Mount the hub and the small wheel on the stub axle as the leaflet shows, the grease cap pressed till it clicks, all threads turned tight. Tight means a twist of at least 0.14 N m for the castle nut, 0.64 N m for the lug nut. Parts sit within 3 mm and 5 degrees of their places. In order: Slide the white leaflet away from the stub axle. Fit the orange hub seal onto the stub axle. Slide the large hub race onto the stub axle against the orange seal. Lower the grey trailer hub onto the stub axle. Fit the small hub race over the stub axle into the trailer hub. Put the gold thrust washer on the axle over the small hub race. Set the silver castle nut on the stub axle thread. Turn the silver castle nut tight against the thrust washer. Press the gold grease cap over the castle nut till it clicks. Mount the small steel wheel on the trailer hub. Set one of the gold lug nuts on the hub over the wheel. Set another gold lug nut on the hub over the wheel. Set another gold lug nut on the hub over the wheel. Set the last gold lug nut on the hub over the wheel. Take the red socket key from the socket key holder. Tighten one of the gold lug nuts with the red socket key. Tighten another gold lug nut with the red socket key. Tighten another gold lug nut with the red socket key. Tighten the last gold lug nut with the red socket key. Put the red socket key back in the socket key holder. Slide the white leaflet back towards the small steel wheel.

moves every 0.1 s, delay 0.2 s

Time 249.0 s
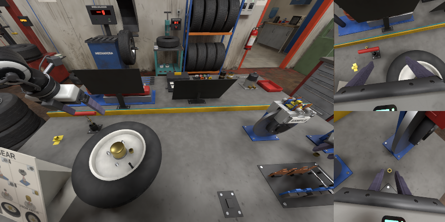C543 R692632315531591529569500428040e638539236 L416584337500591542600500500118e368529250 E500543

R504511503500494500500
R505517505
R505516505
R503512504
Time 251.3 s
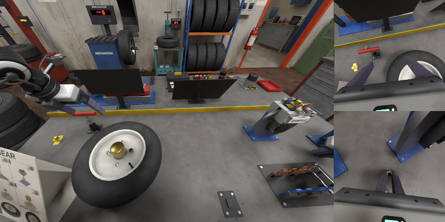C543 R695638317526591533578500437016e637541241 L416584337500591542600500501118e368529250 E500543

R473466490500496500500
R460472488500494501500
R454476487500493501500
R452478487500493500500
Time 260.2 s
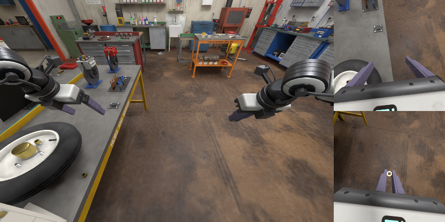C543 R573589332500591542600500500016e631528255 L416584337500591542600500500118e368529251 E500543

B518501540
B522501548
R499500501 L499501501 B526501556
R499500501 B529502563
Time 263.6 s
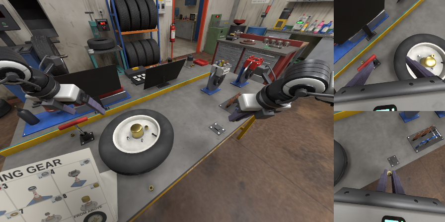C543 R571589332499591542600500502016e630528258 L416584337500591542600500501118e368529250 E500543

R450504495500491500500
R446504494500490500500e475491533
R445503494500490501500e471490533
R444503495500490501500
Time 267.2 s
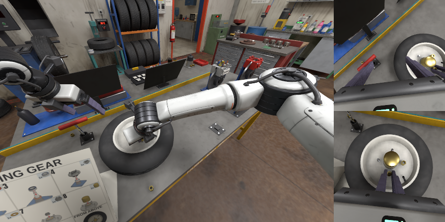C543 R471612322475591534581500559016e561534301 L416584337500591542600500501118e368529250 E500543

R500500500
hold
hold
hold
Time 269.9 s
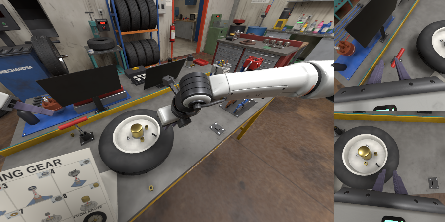C543 R509593327482590539591501541027e595524292 L366585336515586549596499472041e363537229 E500543

R550494507500508499500 L482545500502505501500
R551494507500508499500 L491550500502505500500
R552494507500508499500 L497551501502505500500
R551494507500509500500 L500549502502504500500
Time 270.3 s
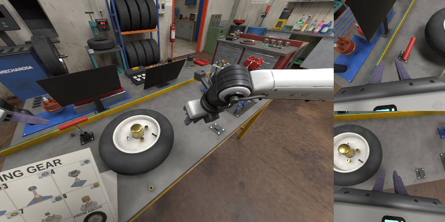C543 R529591330486590540595500531027e608523284 L356601336519584550594499465041e363538230 E500543

R551495507499509500500 L501545503502504500500
R551494506499508499500e523502470 L503538508e504503522
R551494507500508499500e521501470 L505531512
R551494507500508499500 L505521512
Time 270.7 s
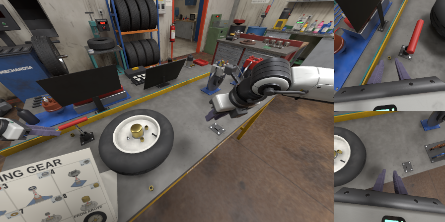C543 R555588333492591541598500517027e624526267 L357624338523583551591500459041e365540238 E500543

R551494506500508499500 L504515507
R547494506500508500500 L502506504
R541495506500507500500
R529497504500505499500 L500500501
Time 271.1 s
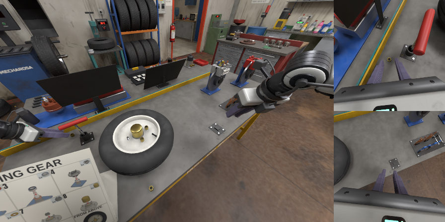C543 R577585336497591542600500505027e632529255 L358631342523583551591500459041e366542244 E500543

R517498502500503499500
R508499501
hold
hold
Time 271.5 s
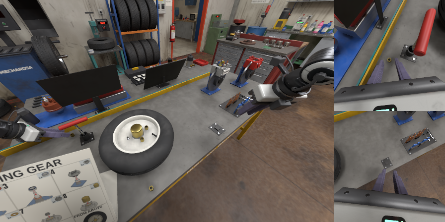C543 R586584337500591542600500501027e633530251 L358631342523583551591500459041e366542244 E500543

hold
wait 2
L500504501500499500500
L501509504500497500500
L503514507500496500500
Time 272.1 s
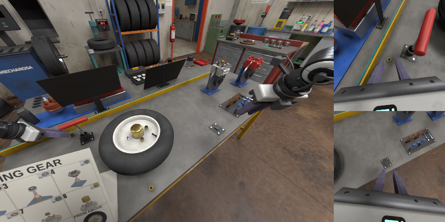C543 R586584337500591542600500500027e633530251 L358631342523583551591500459041e366542244 E500543

L504517508499495500500
L503515507499496500500
L502511505500497500500
L501506503
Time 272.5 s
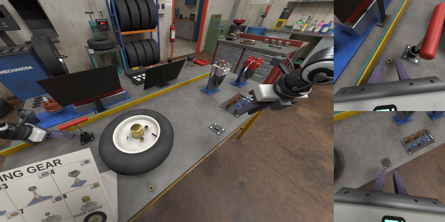C543 R585584337500591542600500500027e633530251 L359636345520583552593500464041e367543248 E500543

hold
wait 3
L500500500500500500460
hold
hold
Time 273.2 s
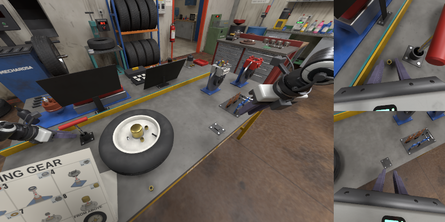C543 R585584337500591542600500500027e633530251 L360639346519583552594500467041e368545250 E500543

hold
hold
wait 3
L499494498
L499485496
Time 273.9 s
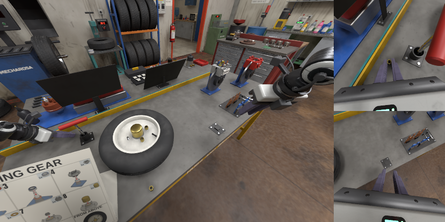C543 R585584337500591542600500500027e633530251 L360639346519583553594500467016e368545250 E500543

L499472495
L501462496
L509456504500503500500
L517455515500505500500
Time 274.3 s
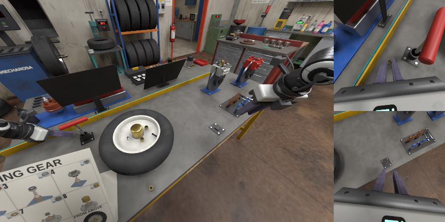C543 R585584337500591542600500500027e633530251 L360633345519583553594500467016e366542246 E500543

L521456521499506500500
L523457523500506500500
L523457523500506500500
L524457522500506499500e508484520
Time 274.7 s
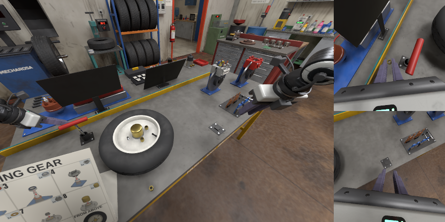C543 R585584337500591542600500500027e633530251 L366613350522583551592500461016e366537244 E500543

L525458523500506499500e510483522
L527460523501506500500
L534468522500507500500
L542477521500507500500
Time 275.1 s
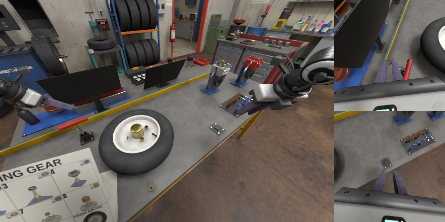C543 R585584337500591542600500500027e633530251 L376594360527583549588499453016e369531253 E500543

L549489516500506500500
L552497510501506500500
L552500498501507500500
L551500487500507500500
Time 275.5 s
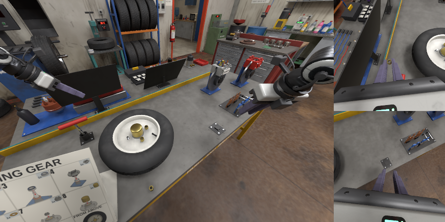C543 R585584337500591542600500500027e633530251 L397583369532583545582500443016e375526264 E500543

L548500478500507499500
L545501471500507499500e493496487
L543504466500507499500e493496487
L541507464500507500500
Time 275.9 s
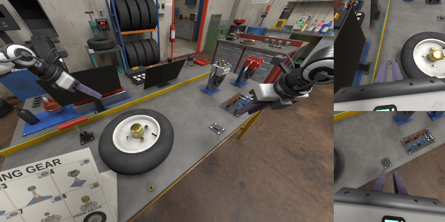C543 R585584337500591542600500500027e633530251 L419583363536583543576501435016e374525261 E500543

L538511462499507500500
L535513460499507499500
L533515459499507499500
L532516459500507500500
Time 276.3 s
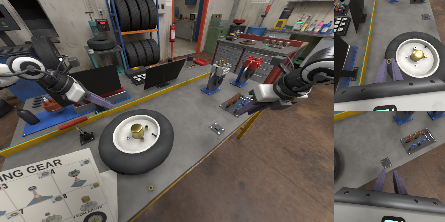C543 R585584337500591542600500500027e633530251 L435586349539583540570501429016e372525257 E500543

L531518461500507500500
L528520466499506499500
L518525477499504499500e501502502
L509529488500502500500
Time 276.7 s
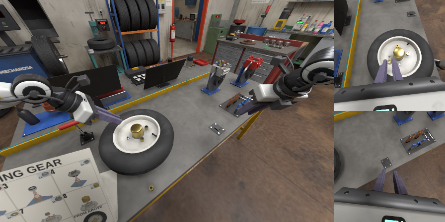C543 R585584337500591542600500500027e633530251 L449594331543583535562501422016e369528253 E500543

L504524496
L501517499
L499509500
hold
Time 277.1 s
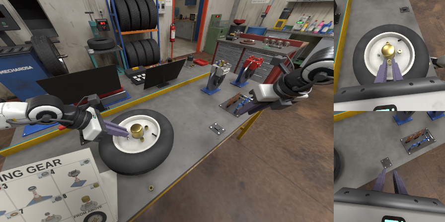C543 R585584337500591542600500500027e633530251 L455605324545583533559500419016e370529254 E500543

hold
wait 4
L500501500
L500503500
L500505500
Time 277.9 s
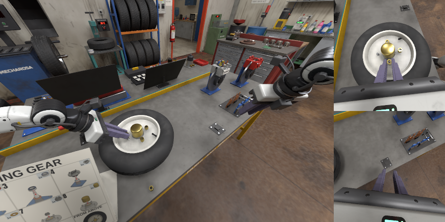C543 R585584337500591542600500500027e633530251 L455607324545583533559500420016e370530254 E500543

L500506499
L500506499
L500506500
L500506500
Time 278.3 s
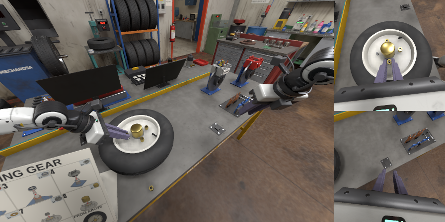C543 R585584337500591542600500500027e633530251 L455609324545583533559500419016e370531255 E500543

L500505500
L500505500
L500504500
L500502500
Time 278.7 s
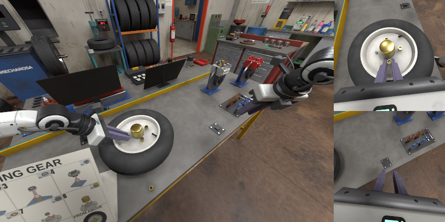C543 R585584337500591542600500500027e633530251 L455612324545583533559500419016e370531255 E500543

L500500500
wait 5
L501500500500500500511
hold
hold
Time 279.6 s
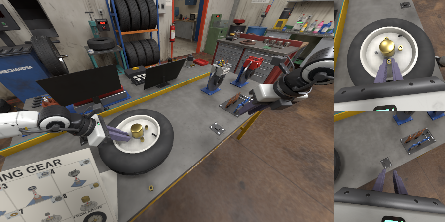C543 R585584337500591542600500500027e633530251 L455612324545583534559500420016e370532256 E500543

hold
hold
hold
L499494500
L500486500
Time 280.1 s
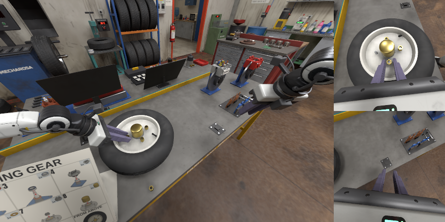C543 R585584337500591542600500500027e633530251 L455612324545583533559500420027e370532256 E500543

L500473500
L501464499499500500500
L508470494497495502500
L517482488494490505513
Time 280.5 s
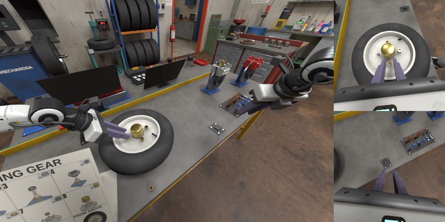C543 R585584337500591542600500500027e633530251 L455601324545583533559500420027e369529253 E500543

L524492486493488507500e521475531
L528499484492487508500
L528501482491486507500
L526501480491485507500
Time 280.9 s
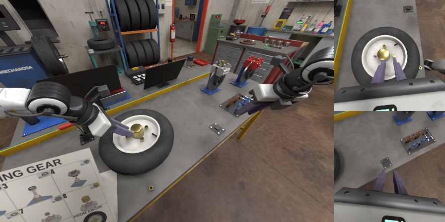C543 R585584337500591542600500500027e633530251 L464597318531590531572499431041e378520265 E500543

L524501476492485507500
L524501470492486506500
L521501461491487504500
L518502453491488503500e531485515
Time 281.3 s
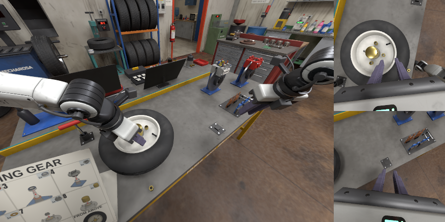C543 R585584337500591542600500500027e633530251 L475597307515596524586500449040e394511280 E500543

L515507450491488503500e532487514
L513515453491488503500e532495516
L509530465490487503500e530510520
L505543478490487503500e526523522
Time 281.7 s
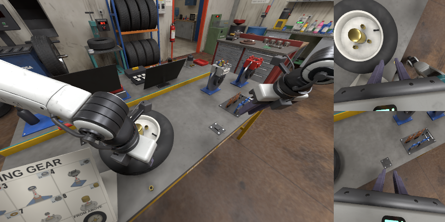C543 R585584337500591542600500500027e633530252 L482600286506599513594499466040e409506287 E500543

L503547489491489502500e520529519
L501545494493491502500e513530515
L500540497e511527511
L501534499499499500500e508522508
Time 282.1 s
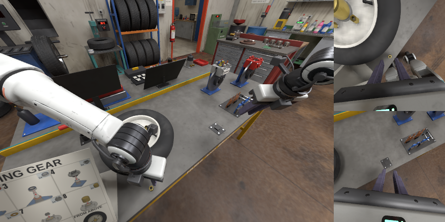C543 R585584337500591542600500500027e633530251 L484620280500600501598500483040e419518295 E500543

L501524500e505516505
L500516501e502510503
L500508501
L500502500
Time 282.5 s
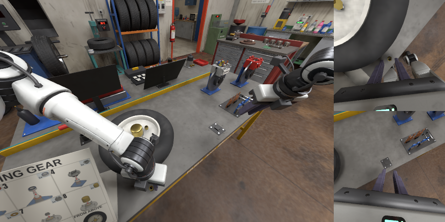C543 R585584337500591542600500500027e633530251 L484631279500600499599500484040e422525297 E500543

hold
hold
hold
L500504500
L500509500500502500500
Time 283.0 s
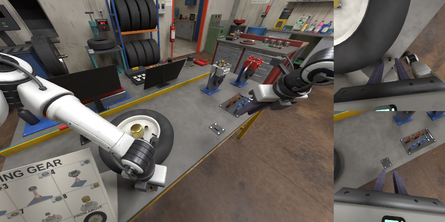C543 R585584337500591542600500500027e633530251 L484632279500600500599500484040e422526298 E500543

L501514499500503500500
L501517499501504500500
L501515499501504500500
L500510500
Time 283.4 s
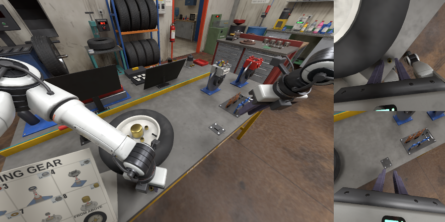C543 R585584337500591542600500500027e633530251 L484637279500600500598500480040e423529298 E500543

L500505500500501500500
hold
L500500500
hold
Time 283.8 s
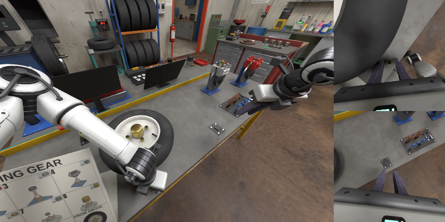C543 R585584337500591542600500500027e633530251 L484641279500600500597500477040e425532299 E500543

hold
L500500500500500500460
hold
hold
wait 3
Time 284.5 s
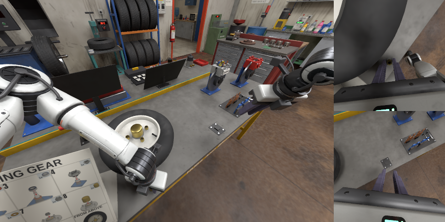C543 R585584337500591542600500500027e633530251 L484641279500600500597500477017e425532299 E500543

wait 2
L500494500
L500485500
L500473500e495479496
L500462500e491471494
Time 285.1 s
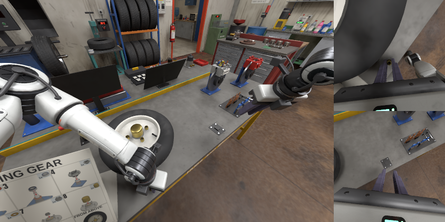C543 R585584337500591542600500500027e633530251 L484639279500600500597500477016e425532299 E500543

L499454501499497500500e487467490
L498450503499495500500
L498449505500494500500
L496450509500493501500
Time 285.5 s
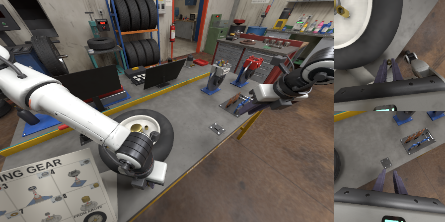C543 R585584337500591542600500500027e633530251 L484621280501600500598499480016e421519296 E500543

L491457520499493501500
L486467532499492500500
L482481542500492500500
L480493547500493500500
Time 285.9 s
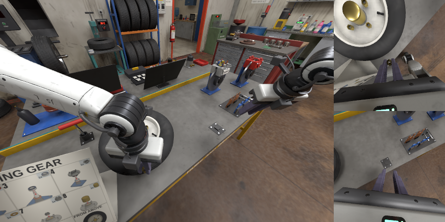C543 R585584337500591542600500500027e633530251 L480599288500600500600500492016e409508288 E500543

L479499548500493501500e488506496
L479500549501493501500e493505498
L479500549501491500500e495506500
L479501548501490500500e498507502
